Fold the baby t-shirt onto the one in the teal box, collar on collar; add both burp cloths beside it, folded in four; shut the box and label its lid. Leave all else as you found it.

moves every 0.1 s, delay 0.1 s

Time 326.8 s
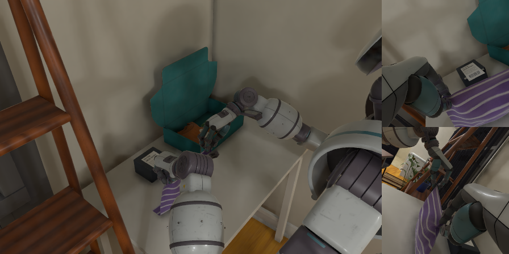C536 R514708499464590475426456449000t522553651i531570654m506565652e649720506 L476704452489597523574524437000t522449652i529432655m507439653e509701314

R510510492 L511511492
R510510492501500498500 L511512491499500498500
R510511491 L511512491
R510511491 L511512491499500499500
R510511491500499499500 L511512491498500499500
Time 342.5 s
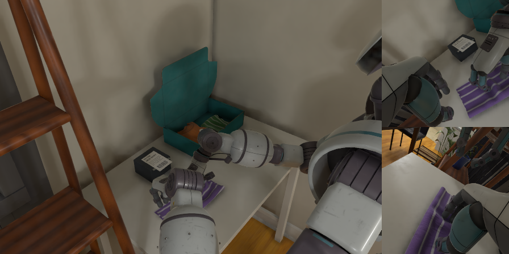C536 R496747466498600497428497430048t521524653i530592655m506592655e621721496 L475716432497600504566505425029t521467653i530417655m505417654e508687297

hold
Rt500499500i500497500
Rt500504499i500496499m500499499
Rt501513498i500491498m500496499
Rt502520496i500488497m500494498
R500503500t502520496i500489498m500493499
Ri500492498m500494499
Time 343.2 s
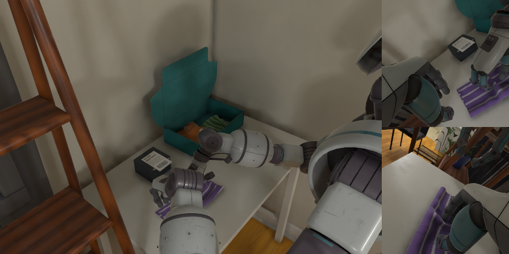C536 R496747466498600497428497430029t522535651i530582653m506587653e621721496 L475716433497600504566505425029t521467653i530417655m505417654e508687298

Rt500502500i500498500m500497500
Rt499496502i500501501
Rt499494502m500500501
Rt499492502i500505501m500501501
Rt499489503i500507502m500503502
